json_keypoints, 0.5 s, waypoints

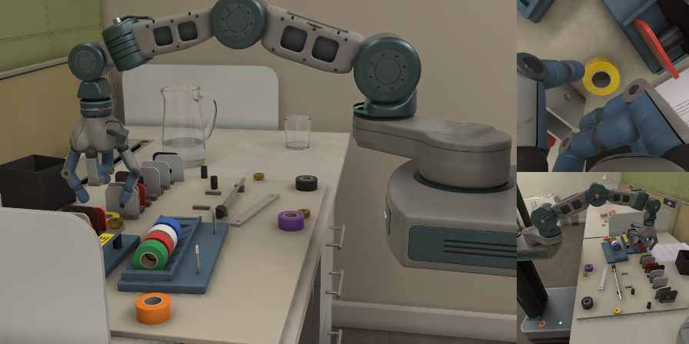R 724 -33 83, 0 1 -100, 99 15 0, 59, tips 0 -39 157, -18 0 123, 0 39 158, 22 0 94. Base. Camera 138 1038 480, 24 -93 -29, -97 -24 -1
{"arm": {"points": [724.3, -34.2, 203.2, 684.8, -39.3, 83.3, 763.0, -27.4, 83.1], "thumb": [0.0, -39.4, 157.5], "index": [-17.9, 0.0, 122.8], "middle": [0.0, 38.8, 157.7], "ring": [22.2, 0.0, 94.4]}, "base": [0.0, 0.0, 0.000]}

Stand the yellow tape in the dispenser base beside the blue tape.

{"arm": {"points": [723.1, -32.5, 157.2, 684.1, -38.2, 37.2, 762.3, -26.6, 37.3], "thumb": [0.0, -39.7, 157.7], "index": [-24.5, 0.0, 111.1], "middle": [0.0, 38.7, 157.8], "ring": [23.8, 0.0, 98.7]}}
